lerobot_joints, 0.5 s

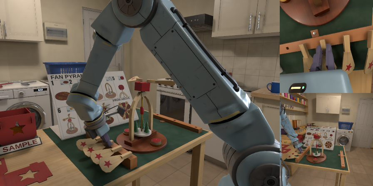R joints -35 33 -18 113 -35 54 -69, 492 90 909, 0 -43 -90, -100 0 0, 11. Torso joints 486. Camera -37 407 1208, 74 -65 -19, -66 -75 1
{"j1.pos": -35.5, "j2.pos": 32.8, "j3.pos": -18.0, "j4.pos": 112.8, "j5.pos": -34.7, "j6.pos": 54.0, "j7.pos": -69.2, "grip.pos": 15, "t1.pos": 486.2}

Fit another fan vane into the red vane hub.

{"j1.pos": -35.5, "j2.pos": 31.0, "j3.pos": -18.1, "j4.pos": 112.2, "j5.pos": -35.4, "j6.pos": 56.7, "j7.pos": -70.8, "grip.pos": 10, "t1.pos": 486.3}
